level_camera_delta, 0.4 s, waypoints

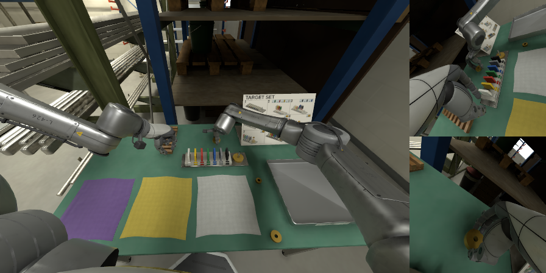R 72 590 583, 0 100 2, 2 -2 100, 40, tips 14 21 134, 26 77 135, 6 76 135, -11 47 60. L -149 433 366, 1 100 -1, -70 0 -71, 7, tips 16 -34 134, 17 -68 135, 7 -47 80, -11 -43 71. Base. Head 10 44. Camera 634, 0 70 72, 100 0 0

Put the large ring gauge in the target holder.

R584465450500514500485t501520496i499490498m501492498r500500500 L500500500500500500499t500500500i500500500m500501499r500500500 B500500500 E500501
